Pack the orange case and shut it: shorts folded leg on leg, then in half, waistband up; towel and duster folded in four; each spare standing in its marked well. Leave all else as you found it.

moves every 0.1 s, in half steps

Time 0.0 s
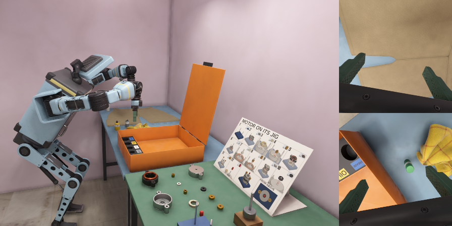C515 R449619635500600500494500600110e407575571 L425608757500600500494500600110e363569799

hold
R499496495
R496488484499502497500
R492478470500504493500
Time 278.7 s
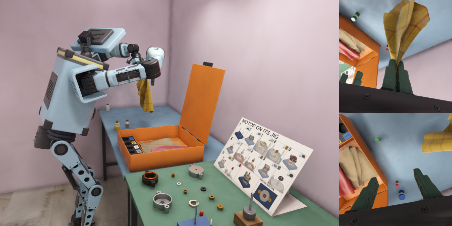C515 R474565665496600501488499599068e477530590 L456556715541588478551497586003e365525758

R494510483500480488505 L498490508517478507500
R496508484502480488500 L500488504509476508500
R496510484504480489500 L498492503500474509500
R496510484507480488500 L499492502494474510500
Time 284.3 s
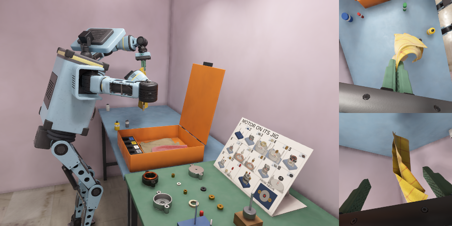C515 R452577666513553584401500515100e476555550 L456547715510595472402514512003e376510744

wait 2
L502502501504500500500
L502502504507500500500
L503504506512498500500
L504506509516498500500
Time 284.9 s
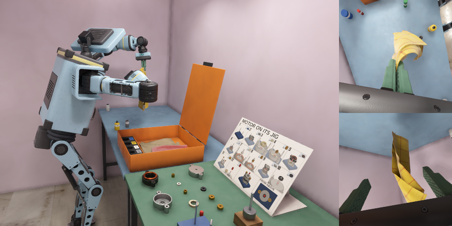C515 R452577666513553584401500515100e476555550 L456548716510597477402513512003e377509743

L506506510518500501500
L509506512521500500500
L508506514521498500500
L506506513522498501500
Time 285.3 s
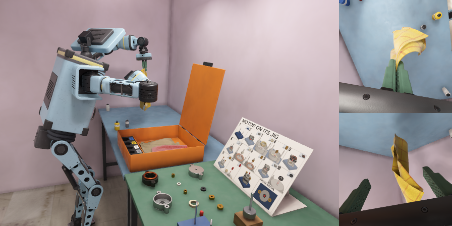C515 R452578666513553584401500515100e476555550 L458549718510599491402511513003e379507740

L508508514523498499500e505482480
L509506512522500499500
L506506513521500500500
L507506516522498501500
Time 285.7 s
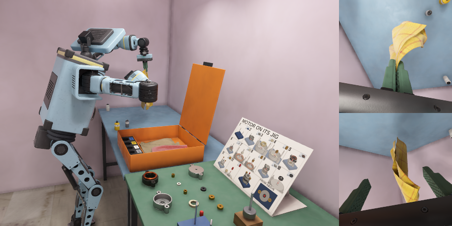C515 R452577666513553584401500515100e476555550 L459551721510599507401509515003e380504736

R500500500 L508506514523498499500
L508504514522498499500
L507504511521500500500
L507504511522500501500
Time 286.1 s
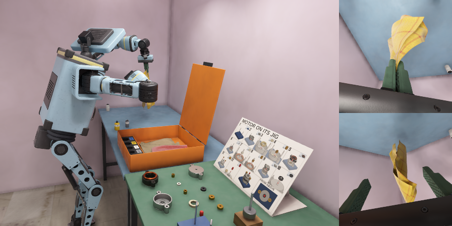C515 R452577666513553584401500515100e476555550 L461552724510597523401506515003e382503732

L506506513522498501500
L508504514521498500500
L508504514521500500500
L506504513523500499500
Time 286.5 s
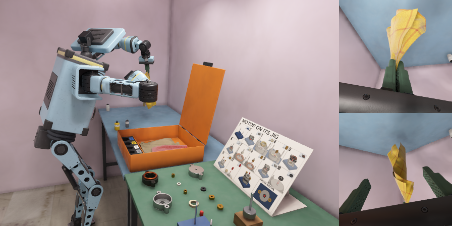C515 R452577666513553584401500515100e476555550 L463553727509592538401503515003e384502728

L506504513523498499500e508490477
L507502511521498500500e509492475
L507502511521500500500
L507506511522500501500e511506488
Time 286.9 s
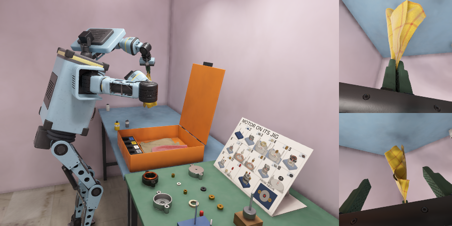C515 R452578666513553584401500515100e476555550 L464554729508585553401501515003e387500723

L508500514523498499500e515512495
L507504511521498500500
L507504511519500499500
L507502508516500500500
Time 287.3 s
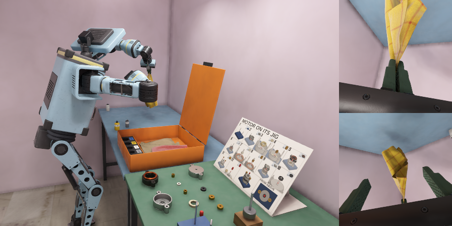C515 R452577666513553584401500515100e476555550 L466554732508575565401498514003e390502722

L503500506513500501500
L501500505509500500500
L501502503504500500500
L502500501
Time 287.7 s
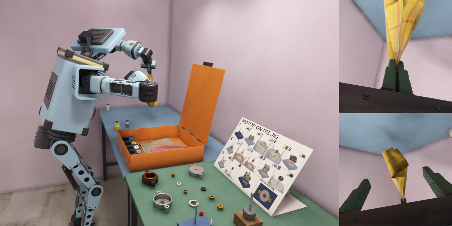C515 R452577666513553584401500515100e476555550 L466555733508570570401497514003e391502720

hold
hold
hold
hold
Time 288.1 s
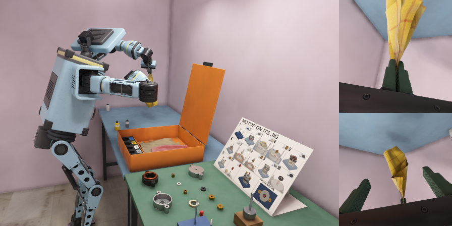C515 R452577666513553584401500515100e476555550 L467555733508570571401497514003e391502720

hold
hold
hold
hold
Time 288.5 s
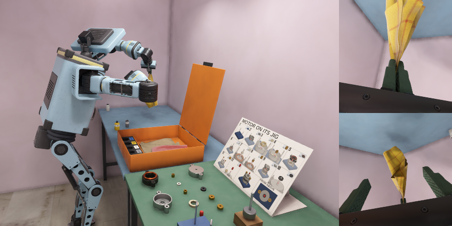C515 R452577666513553584401500515100e476555550 L467555733508570571401497514003e391502720

hold
hold
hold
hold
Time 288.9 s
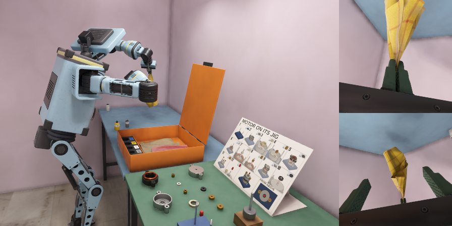C515 R452577666513553584401500515100e476555550 L467555733508570571401497514003e391502720

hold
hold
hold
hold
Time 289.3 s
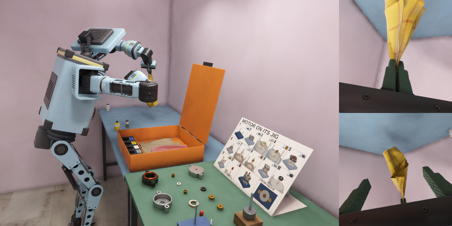C515 R452577666513553584401500515100e476555550 L467555733508570571401497514003e391502720

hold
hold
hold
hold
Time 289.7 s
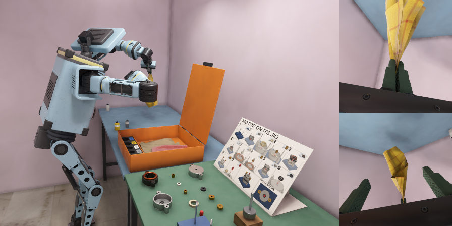C515 R452577666513553584401500515100e476555550 L467555733508570571401497514003e391502720

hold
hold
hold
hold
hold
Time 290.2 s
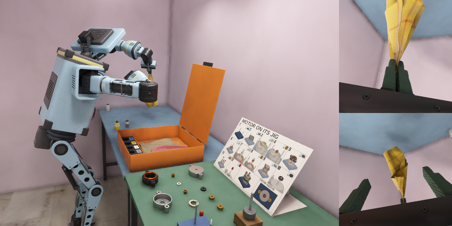C515 R452577666513553584401500515100e476555550 L467555733508570571401497514003e391502720

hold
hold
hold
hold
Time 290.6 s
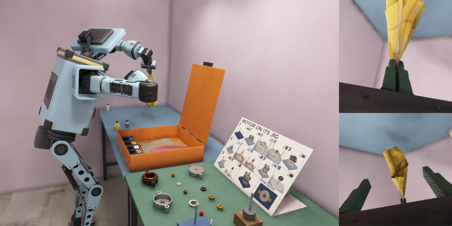C515 R452577666513553584401500515100e476555550 L467555733508570571401497514003e391502720

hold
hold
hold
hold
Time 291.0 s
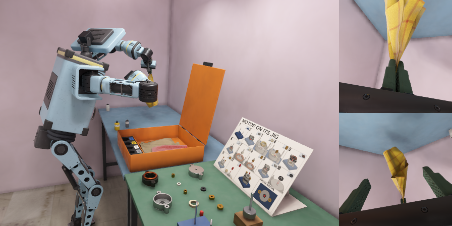C515 R452577666513553584401500515100e476555550 L467555733508570571401497514003e391502720

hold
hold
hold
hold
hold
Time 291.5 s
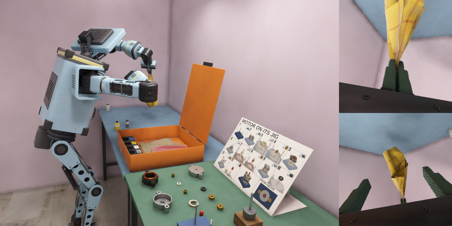C515 R452577666513553584401500515100e476555550 L467555733508570571401497514003e391502720

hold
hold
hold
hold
